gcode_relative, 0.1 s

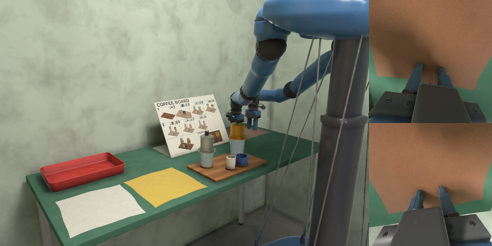R 665 -177 13, 0 0 -100, 98 21 0, 38. L 628 -17 13, 0 0 -100, -98 -21 0, 37. Base. Camera -866 1035 552, 88 -41 -26, -42 -91 -1

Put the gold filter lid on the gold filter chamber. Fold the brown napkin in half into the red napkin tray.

T1 G91 G1 X0.0 Y0.0 Z0.0 A0.0 B0.0 C0.0 S33.0
T2 G91 G1 X0.2 Y0.2 Z-0.5 A0.0 B0.0 C0.0 S29.1
